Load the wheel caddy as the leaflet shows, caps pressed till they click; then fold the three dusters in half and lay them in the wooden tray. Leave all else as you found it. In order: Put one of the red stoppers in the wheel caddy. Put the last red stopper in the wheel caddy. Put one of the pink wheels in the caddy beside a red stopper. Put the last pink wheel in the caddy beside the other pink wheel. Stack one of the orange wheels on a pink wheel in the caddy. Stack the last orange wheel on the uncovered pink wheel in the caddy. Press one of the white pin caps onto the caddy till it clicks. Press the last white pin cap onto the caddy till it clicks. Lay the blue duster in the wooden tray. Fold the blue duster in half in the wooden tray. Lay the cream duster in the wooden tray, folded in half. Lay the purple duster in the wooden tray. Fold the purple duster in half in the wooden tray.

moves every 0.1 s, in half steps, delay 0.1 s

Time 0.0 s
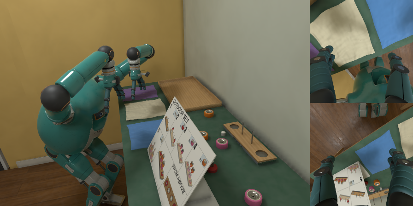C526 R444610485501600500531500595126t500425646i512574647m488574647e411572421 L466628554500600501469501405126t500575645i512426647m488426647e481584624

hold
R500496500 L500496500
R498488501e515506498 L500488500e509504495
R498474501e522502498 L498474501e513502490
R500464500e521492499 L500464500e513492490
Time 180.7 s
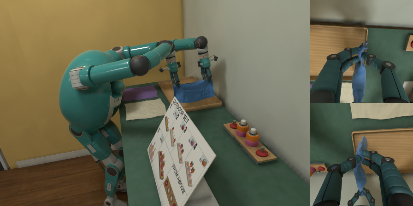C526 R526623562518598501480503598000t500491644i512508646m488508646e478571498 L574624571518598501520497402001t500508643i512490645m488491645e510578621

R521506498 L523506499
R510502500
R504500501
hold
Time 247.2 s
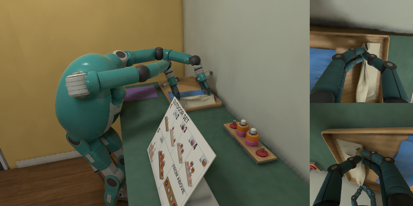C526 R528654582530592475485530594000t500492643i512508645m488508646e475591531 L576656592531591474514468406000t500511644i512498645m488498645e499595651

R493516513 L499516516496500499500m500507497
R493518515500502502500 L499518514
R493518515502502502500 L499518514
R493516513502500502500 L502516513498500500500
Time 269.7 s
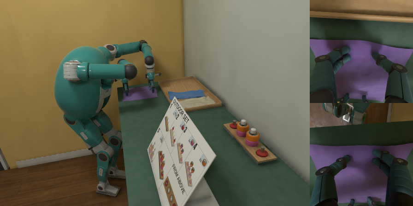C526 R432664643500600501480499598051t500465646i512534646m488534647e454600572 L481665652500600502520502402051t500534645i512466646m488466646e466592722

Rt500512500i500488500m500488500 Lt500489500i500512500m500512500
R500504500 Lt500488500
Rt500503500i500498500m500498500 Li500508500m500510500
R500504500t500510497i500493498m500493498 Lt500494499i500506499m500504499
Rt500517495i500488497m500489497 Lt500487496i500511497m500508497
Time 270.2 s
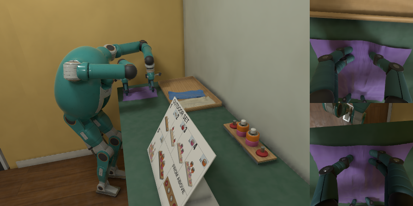C526 R432664643500600501481499598036t500472646i512526647m488525647e454600572 L481664652500600502520502402037t500527646i512472647m488476647e466592722

Rt500519494i500486496m500487496 Lt500482494i500516496m500511496
Ri500488497m500489497 Lm500510497
Rt500508498i500491499m500492499 Lt500490497i500511498m500508499
Rt500501501i500497501m500497501 Lt500496499m500504500
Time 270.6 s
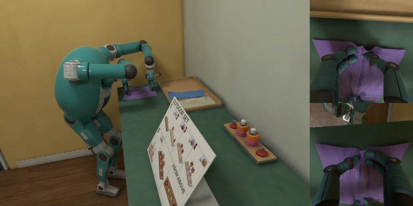C526 R432664643500600501480499598008t500489641i512515643m488514643e454600572 L481665652500600502520502402011t500513641i512483644m488486643e466592722

Rt500497503i500500502m500501502 Lt500500501i500502500m500501501
Lt500502502i500500501m500500501
Rt500497502m500501501 Lt500503502
Rt500490503i500508502m500508502 Li500499501m500499501
Rt500489503i500511503m500509502 Lt500501501i500500501m500500501
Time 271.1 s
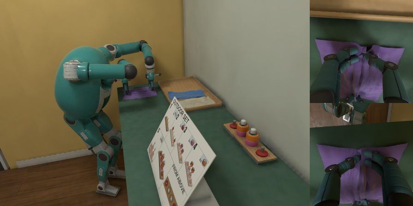C526 R432664643500600501480499598006t500489643i512512645m488512645e454600572 L481665652500600502520502402008t500512642i512486644m488488644e466592722

Rt500489503i500512503 Lt500502501i500499501m500499501
Rt500491502i500510502m500507501
Rt500492502i500509501 Lt500502501
Rt500492502m500502501 Lm500499501
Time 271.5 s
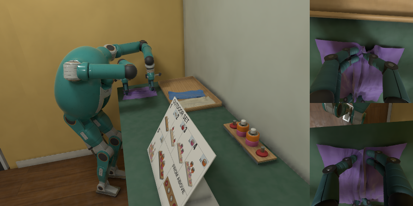C526 R432664643500600501480499598022t500481645i512520647m488520646e454600572 L481665652500600502520502402010t500513643i512486645m488487645e466592722

Lt500502501i500498501
Rt500502501i500497500m500495500 Lt500500501i500500501m500500501
Rt500504501i500495500m500494500 Lt500495499i500503500m500503499
R500504498500500500500t500505500 Lt500491496i500507498m500507497
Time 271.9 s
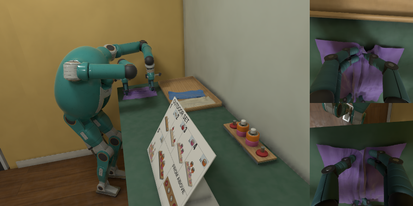C526 R432664644500600501480499598027t500479645i512525647m488521647e454600572 L481665652500600502520502402010t500514644i512486645m488487646e466592722

Rt500506500i500494500m500494500 Lt500490496i500508498m500508497
Rt500506500i500494500m500494500
Rt500501500i500494500m500494500 Lm500504499
Ri500494499m500494499 Lt500497500i500504499m500503500
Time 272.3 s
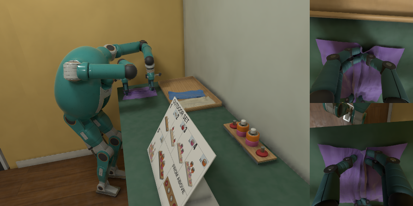C526 R432664643500600500480500598019t500481646i512519647m488515647e454600572 L481665652500600502520502402000t500506641i512491644m488493643e466592722

Ri500494500m500494500
Rt500501499i500494500m500494500 Li500505499m500503500
Ri500495500m500495500 Lt500496499m500504499
Ri500494500m500494500 Li500506499
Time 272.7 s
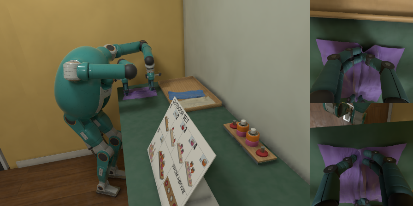C526 R432664643500600500480500598012t500481646i512512647m488508647e454600572 L481665652500600502520502402000t500505642i512492644m488495644e466592722

Ri500494500m500494500 Lt500495498i500506498
Rt500501500i500494500m500494500 Lm500504499
Ri500494499m500495499 Lt500494498i500506498
Ri500493499m500498499
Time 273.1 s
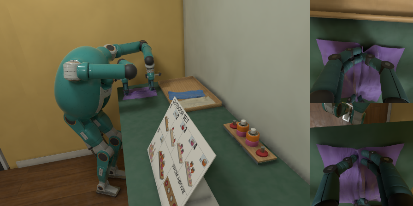C526 R432664644500600501480499598007t500482646i512507647m488504648e454600572 L481665652500600502520502402000t500504642i512493645m488496644e466592722

Rt500505498i500496498m500494497 Lm500505498
Rt500511496i500494496m500490495 Li500507497
Rt500514495i500491495m500487494 Lt500494497
hold
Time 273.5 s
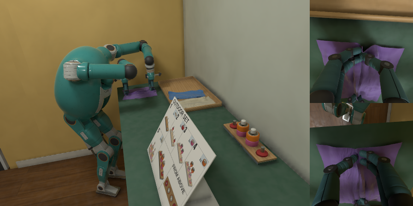C526 R432664644500600501480499598002t500483645i512503646m488502647e454600572 L481665652500600502520502402000t500504643i512492645m488496644e466592722

Ri500491496
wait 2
R501496496 L500496500
R501488496 L500486500
R502474498 L500472500
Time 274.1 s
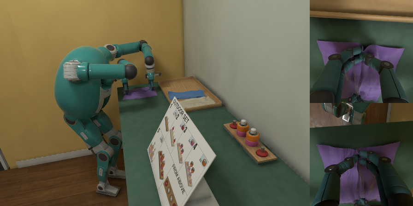C526 R432663643500600501480499598000t500486644i512503646m488501647e454600572 L481664652500600502520502402000t500504642i512493645m488496644e466592722

R500462500 L500462500
R500458500 L500458500
R500458498 L500458502
R502458498 L500458500498500502500
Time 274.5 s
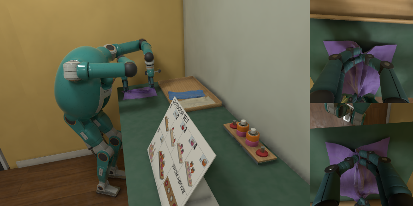C526 R432656643500600501480499598000t500486644i512503646m488501647e455596571 L481657652500600502520502402000t500504642i512493645m488496644e465588722

R502458498498500500500e502468502 L500458500
R500458498 L500458500498500500500
R500458498 L500458500
R500460498 L500458500
